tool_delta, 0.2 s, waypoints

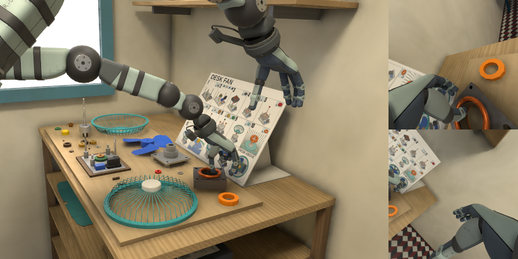R 160 158 702, 0 100 0, 86 0 52, 81, tips 13 -10 103, 18 89 104, 3 90 105, -11 90 102. L 95 413 954, -1 100 -1, -100 -1 -2, 36, tips 12 -16 104, 20 -64 105, 6 -64 105, -8 -34 55. Base. Camera 469, 1 30 96, 100 -4 0

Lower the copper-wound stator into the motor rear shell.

R500500500 L500500516500500500501t500500500i500500500m500500500r500500500 B500500500
